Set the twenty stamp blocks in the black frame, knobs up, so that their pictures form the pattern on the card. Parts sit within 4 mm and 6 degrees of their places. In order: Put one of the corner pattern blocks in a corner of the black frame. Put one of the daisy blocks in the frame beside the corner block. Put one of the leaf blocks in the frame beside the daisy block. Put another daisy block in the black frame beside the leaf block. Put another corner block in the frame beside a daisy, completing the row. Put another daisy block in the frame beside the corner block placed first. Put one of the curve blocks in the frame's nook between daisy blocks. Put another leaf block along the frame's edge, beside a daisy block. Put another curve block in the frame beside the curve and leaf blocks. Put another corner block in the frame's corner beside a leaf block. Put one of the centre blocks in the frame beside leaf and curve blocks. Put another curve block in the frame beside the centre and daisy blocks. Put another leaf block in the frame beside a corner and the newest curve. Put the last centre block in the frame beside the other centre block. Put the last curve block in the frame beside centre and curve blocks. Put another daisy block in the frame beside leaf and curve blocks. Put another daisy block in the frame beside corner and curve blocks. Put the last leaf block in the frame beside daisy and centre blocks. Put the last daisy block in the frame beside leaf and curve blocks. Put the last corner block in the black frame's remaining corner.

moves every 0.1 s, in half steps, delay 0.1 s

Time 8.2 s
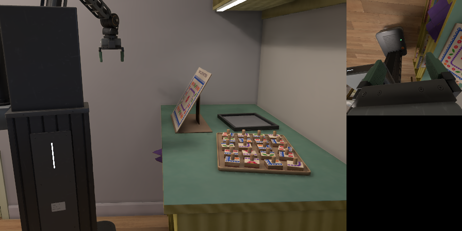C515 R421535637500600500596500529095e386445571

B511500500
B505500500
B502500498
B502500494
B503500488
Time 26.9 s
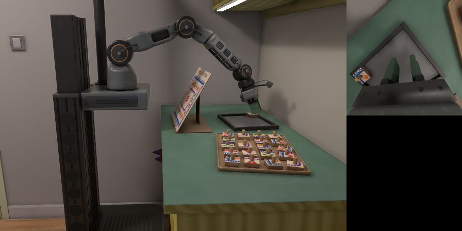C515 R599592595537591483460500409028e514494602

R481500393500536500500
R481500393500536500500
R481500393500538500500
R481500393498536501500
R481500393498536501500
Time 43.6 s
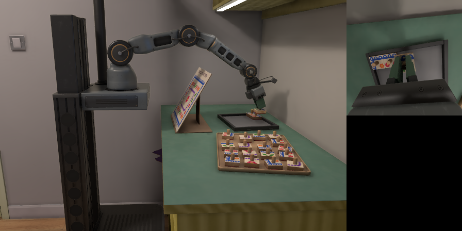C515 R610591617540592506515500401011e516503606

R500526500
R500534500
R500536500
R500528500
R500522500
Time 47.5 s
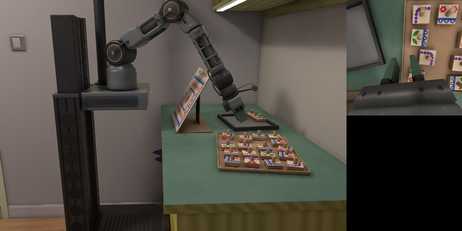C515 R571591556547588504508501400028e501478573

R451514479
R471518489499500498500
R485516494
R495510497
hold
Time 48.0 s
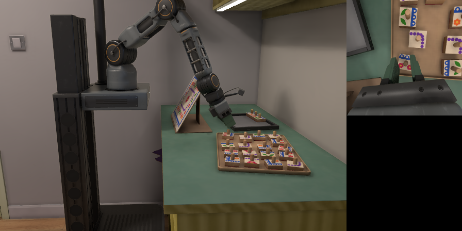C515 R559595551550587503507500400028e498477568

hold
hold
R500510500
R500520500
R500524500
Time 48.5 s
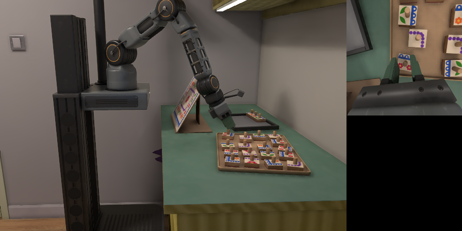C515 R559597551549587503507500400028e498478568

R500522500
R500518500
R500512500
hold
hold
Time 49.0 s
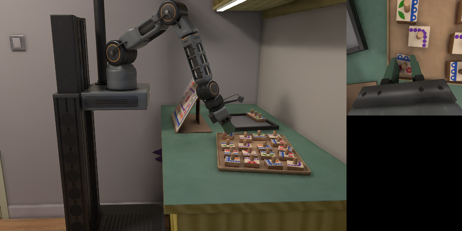C515 R559601551549587503507500400028e500482567

hold
R500500500501500502472
hold
hold
hold
hold
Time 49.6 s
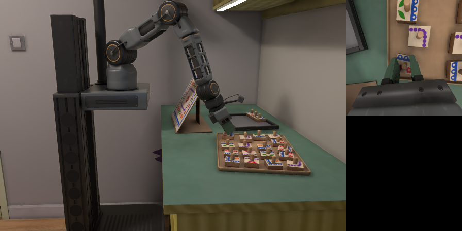C515 R559601551549587504507500400022e500482567

hold
hold
hold
R500492500
R500474500
R501454502500498500500
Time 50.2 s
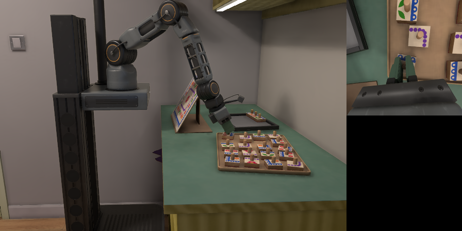C515 R559601551549587504507500400011e500481567

R506436504500494500500
R527440516500490500500
R558460533500488500500
R579482547500486500500
R587494551500486500500
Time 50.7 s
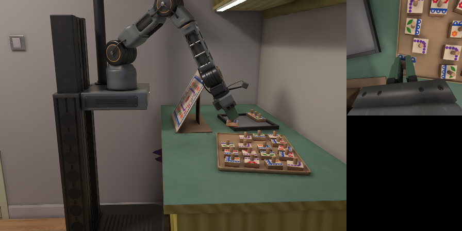C515 R565587554549587507513500401011e497474572

R585498552500486500500
R584500554500486500500
R582500561500486500500
R576498567499488498500
R567498572501488497500
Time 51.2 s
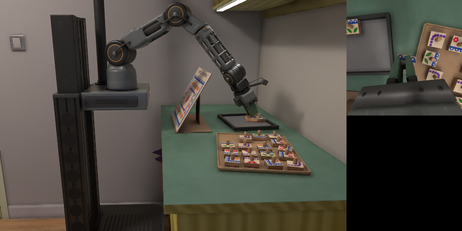C515 R589587569547587513527500404011e507484580

R561500581502486499500
R556500585500486500500
R548498587500486500500
R541500585500486500500
R534506575501486497500
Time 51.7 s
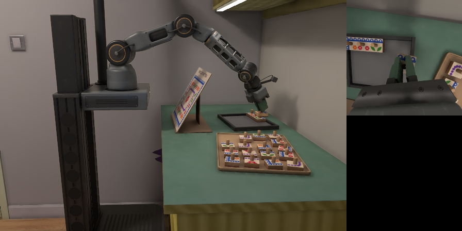C515 R605587592545587519539500408011e513494590

R526510559501488497500
R517512539500490500500
R510510522500494500500
R505508509
R501504504
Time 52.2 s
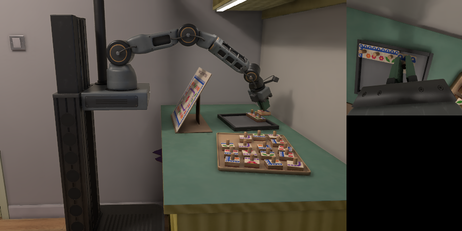C515 R612589606543587524548500412011e516503596

R500502500
hold
hold
hold
hold
R498514501
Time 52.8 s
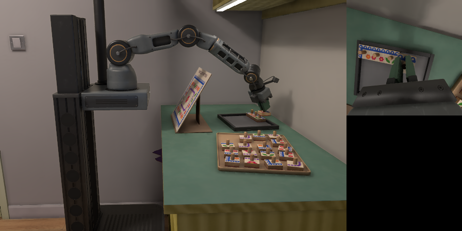C515 R612590606544587524548500412011e517504596

R497528499
R499536498
R499534498
R500530500
R501524502
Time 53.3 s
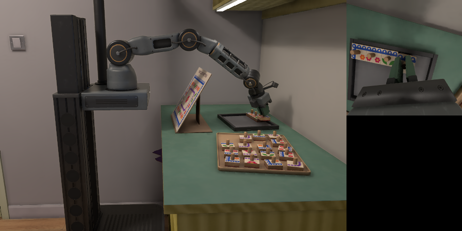C515 R612597606544587524548500412011e518508596

R503514503
R506508504
R503504503
R501504502
R500504500
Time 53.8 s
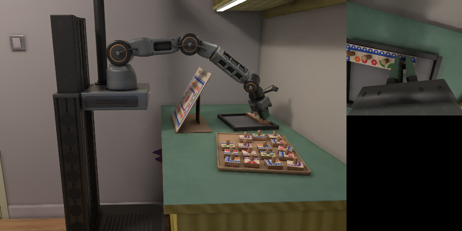C515 R612601606543587524548500412011e518512597

R500502500
hold
hold
R500502500500500500517
hold
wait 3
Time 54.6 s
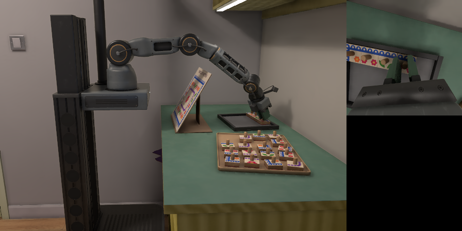C515 R612601606543587524548500412024e518513596

hold
R500490500
R500472500
R496458489500502500500
R491452467500506500500
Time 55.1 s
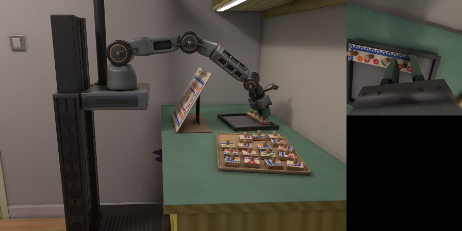C515 R612597606544587524547500412028e518510597

R484462440500512500500
R478480415500516500500
R474496403500516500500
R474500399500518500500
R474500397500518500500
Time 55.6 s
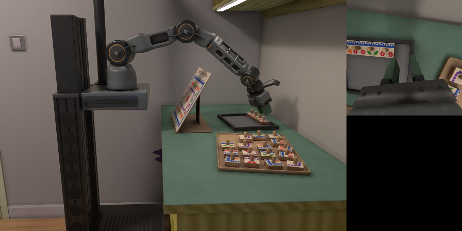C515 R607591586547587518536500407028e515499589

R472500398500518500500
R472502400500518500500
R472500400500518500500
R472500400498516501500
R472500400498516501500
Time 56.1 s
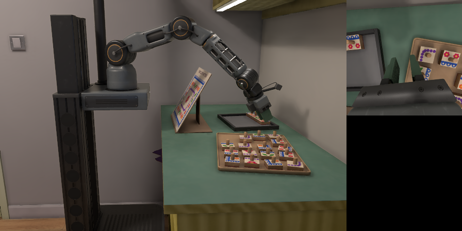C515 R599591558549586510520500402028e511496576

R472500398500518500500
R472500400500518500500
R472500400500518500500
R472500400500518500500
R474504405500518500500
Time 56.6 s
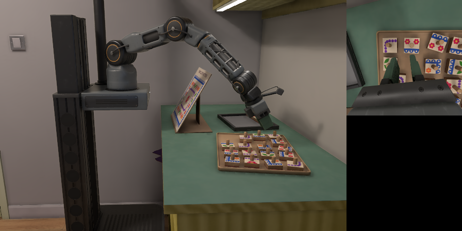C515 R591591530550587502503500400028e506497564

R478508417498516501500
R483512436498514501500
R488516460500512500500
R494516477500508500500
R497512492
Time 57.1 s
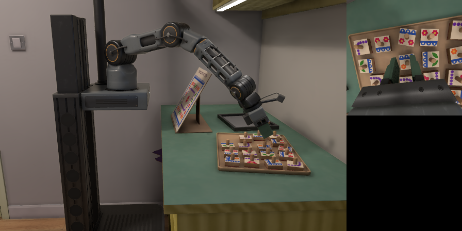C515 R586594513550587495490500401028e503503555

R499504498
hold
hold
R500510500
R500520500
R500526500
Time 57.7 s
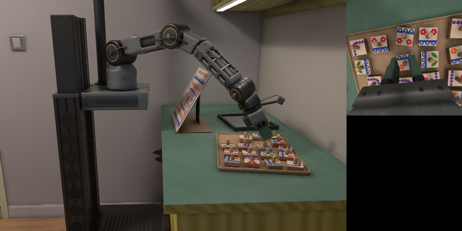C515 R586596512550587495489500401028e503505555

R500524500
R500518500
R500512500
hold
hold
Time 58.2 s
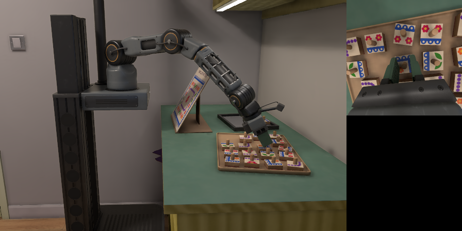C515 R586601512550587495489500401028e504509554

hold
R500500500500500500472
hold
hold
hold
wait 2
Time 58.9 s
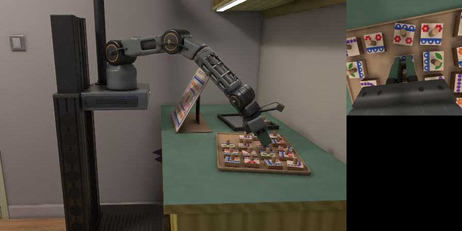C515 R586601512550587495489500401012e504509554

R500490500
R500472500
R501450504
R504432513500496500500
R513438538500494500500
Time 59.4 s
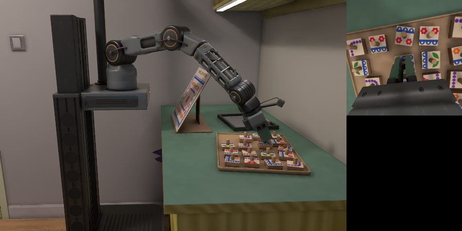C515 R586596512550587495489500401010e504505555

R524462572500492500500
R533486597501492502500
R535498604501492502500
R535500604500492500500
R535500602500492500500
